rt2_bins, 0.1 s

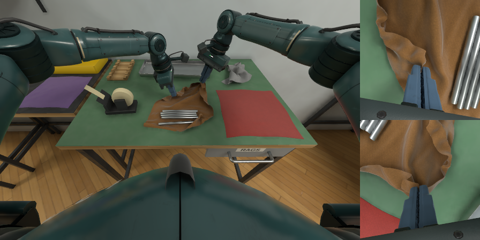R 602 -100 910, 0 27 -96, 65 73 21, 2. L 562 29 869, 6 -26 -96, -100 1 -6, 2. Base. Head 0 50. Camera 106 0 1226, 64 0 -77, 0 -100 0

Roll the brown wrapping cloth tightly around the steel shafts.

0 128 128 128 128 128 128 255 128 128 129 127 129 128 243 128 128 128 128 128
